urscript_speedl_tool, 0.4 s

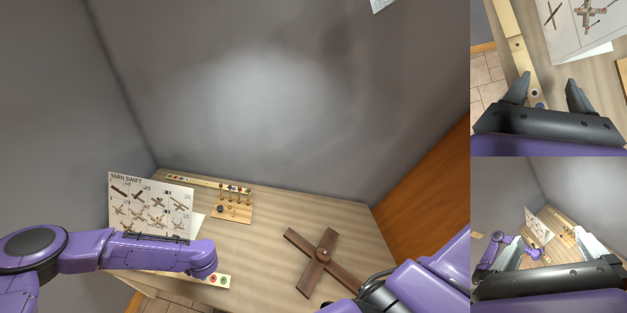R 171 -43 278, -61 61 50, 72 15 68, 94. L -171 670 224, -39 87 30, 62 0 79, 66. Base. Camera 1565, 0 63 78, 100 0 0

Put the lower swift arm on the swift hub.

speedl(in_tool([0.000, 0.000, 0.000, 0.00, 0.00, 0.00]), a=5) # right
rq_move(0) # right
speedl(in_tool([0.031, -0.072, 0.035, 0.35, 0.09, -0.59]), a=5) # left
rq_move(77) # left
set_base([0.000, 0.000, 0.000])
